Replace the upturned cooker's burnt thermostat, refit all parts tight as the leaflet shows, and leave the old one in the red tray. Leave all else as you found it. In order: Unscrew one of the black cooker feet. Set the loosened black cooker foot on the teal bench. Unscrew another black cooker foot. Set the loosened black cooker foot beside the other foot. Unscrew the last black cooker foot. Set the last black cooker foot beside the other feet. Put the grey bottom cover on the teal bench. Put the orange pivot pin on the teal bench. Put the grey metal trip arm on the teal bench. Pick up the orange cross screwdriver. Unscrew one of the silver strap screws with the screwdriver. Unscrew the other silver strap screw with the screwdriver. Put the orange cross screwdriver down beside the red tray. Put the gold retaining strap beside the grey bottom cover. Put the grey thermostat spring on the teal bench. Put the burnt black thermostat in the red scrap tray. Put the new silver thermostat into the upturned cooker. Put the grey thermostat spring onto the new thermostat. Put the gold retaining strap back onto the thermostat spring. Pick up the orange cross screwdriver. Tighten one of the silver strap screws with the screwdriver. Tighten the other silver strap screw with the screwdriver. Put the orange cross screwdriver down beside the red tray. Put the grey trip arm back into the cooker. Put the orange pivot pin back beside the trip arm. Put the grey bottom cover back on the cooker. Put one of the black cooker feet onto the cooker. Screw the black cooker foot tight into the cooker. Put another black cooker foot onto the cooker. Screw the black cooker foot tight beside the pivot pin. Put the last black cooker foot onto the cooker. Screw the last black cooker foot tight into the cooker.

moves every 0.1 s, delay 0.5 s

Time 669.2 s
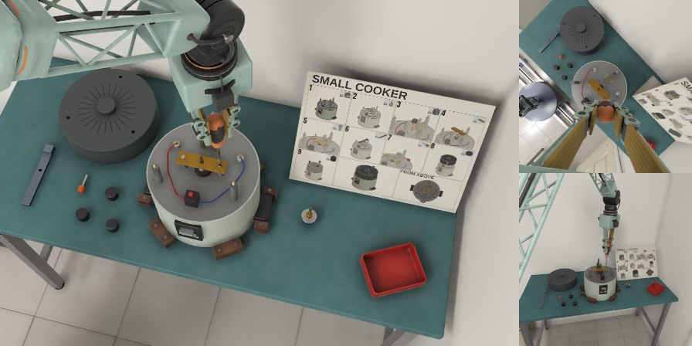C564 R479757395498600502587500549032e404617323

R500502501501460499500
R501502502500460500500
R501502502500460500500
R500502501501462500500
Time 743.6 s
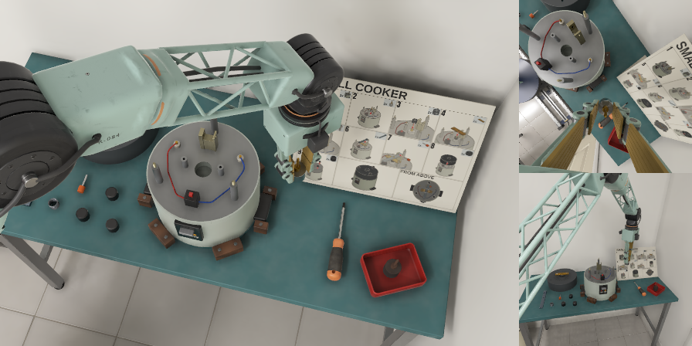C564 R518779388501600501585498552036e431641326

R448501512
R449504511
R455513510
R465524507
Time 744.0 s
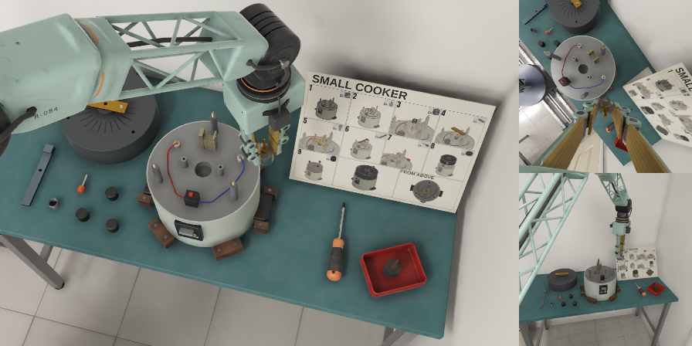C564 R500768392502600501585498552036e418628325

R480538504
R493548502
R500551501
R501546499
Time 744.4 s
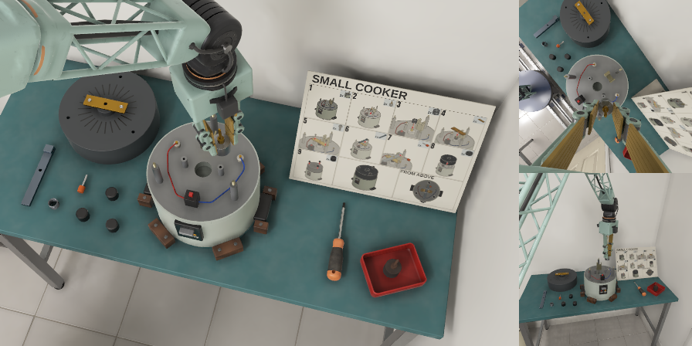C564 R478768397502600500585498552036e405620327

R500528499
hold
R499499500
hold
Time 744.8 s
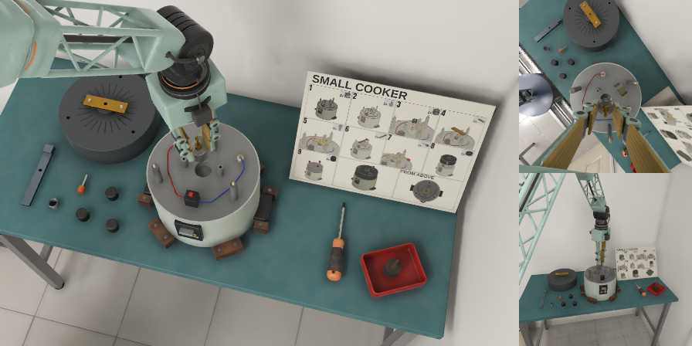C564 R468783399500600499585500553036e405624333

hold
hold
hold
R500503500
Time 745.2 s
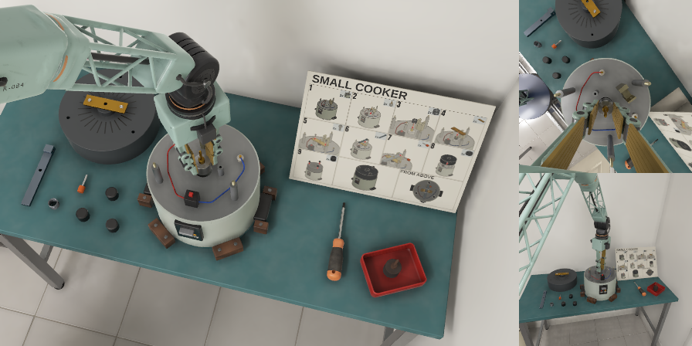C564 R469795399500600500585500553036e409630337

R500507500
R500511500
R500512500
R500512500
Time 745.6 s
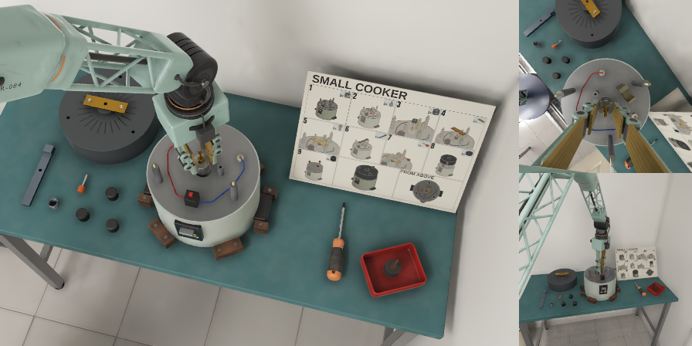C564 R469795399500600500585500553036e409630337

R500511500
R500506500
hold
hold
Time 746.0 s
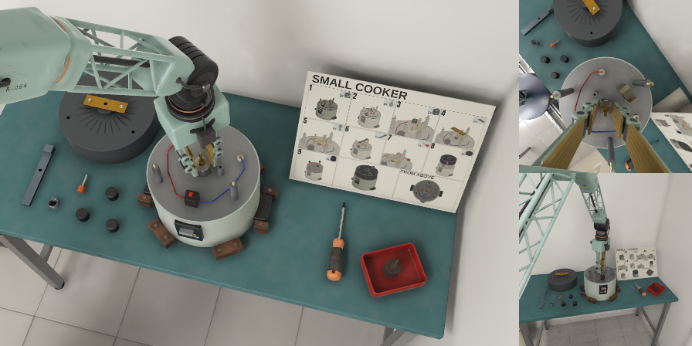C564 R469799399500600500585500553036e410631338

R500501500500500500516
hold
hold
hold
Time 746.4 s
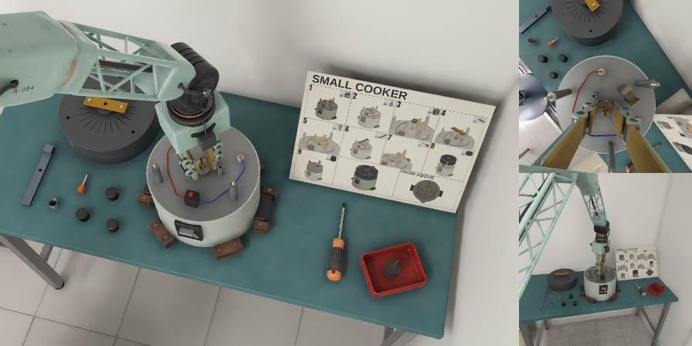C564 R469802399500600500585500553036e411633339

hold
hold
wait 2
R500491500
R500481500
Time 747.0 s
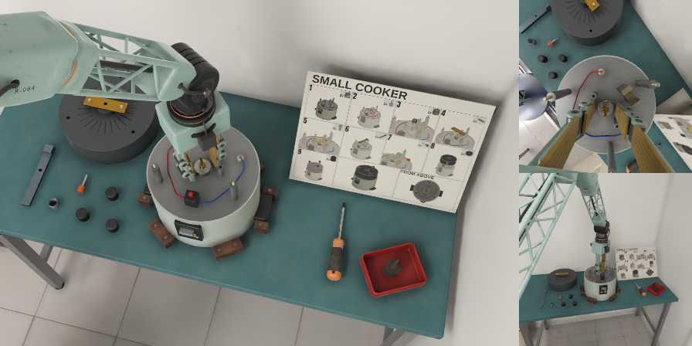C564 R469802399500600500585500553052e412633339

R500475500
R500476500
R500478500
R500476500
R500472501
R497468500
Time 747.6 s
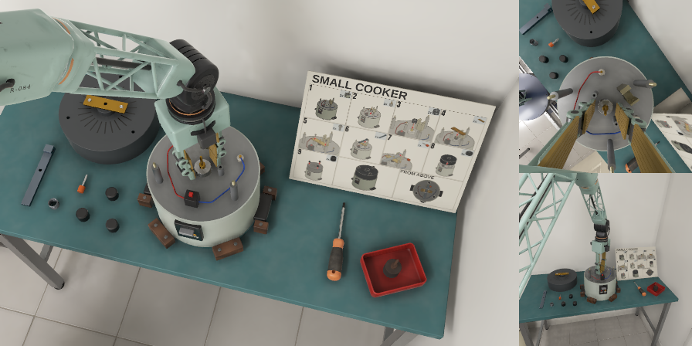C564 R469799399500600500585500553052e410631338

R486469499
R472474498500499500488
R458484498499497500500
R450493497499497501500
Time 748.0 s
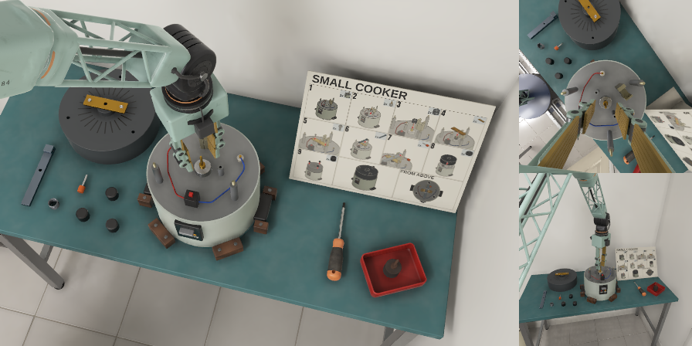C564 R469788399500600500585499553052e407626334

R447500498499497501500
R446502497499497501500
R446504496499497501500
R446507497500497502500
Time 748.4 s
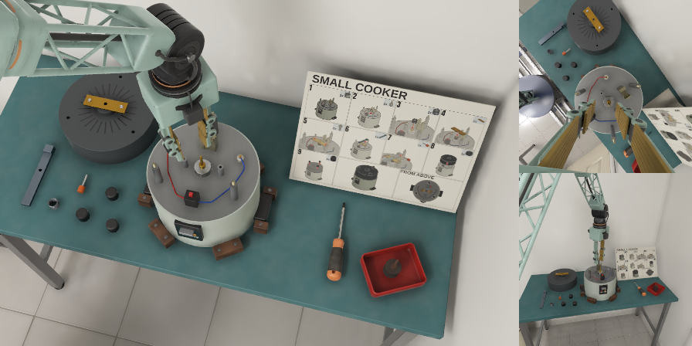C564 R463776398501600501585499553052e399618329

R447509497500497502500
R447511497499497502500
R448515497499497502500
R449517497500497502500
